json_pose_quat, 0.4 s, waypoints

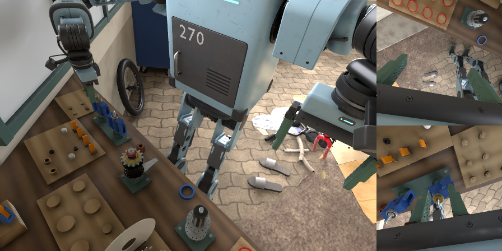R 326 -289 945, 1 0 -100, -28 -96 0, 32. L 306 381 1149, 0 0 -100, 0 -100 0, 110. Base. Camera 626 336 1427, -60 -40 -69, -62 78 8
{"right": {"position": [0.326, -0.289, 0.945], "rotation": [0.002, 0.990, -0.143, 0.004], "gripper": 0.032}, "left": {"position": [0.306, 0.381, 1.149], "rotation": [0.000, 1.000, 0.001, 0.000], "gripper": 0.110}, "base": [0.000, 0.000, 0.000]}

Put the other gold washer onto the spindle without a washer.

{"right": {"position": [0.329, -0.400, 0.923]}, "left": {"position": [0.307, 0.380, 1.149]}}
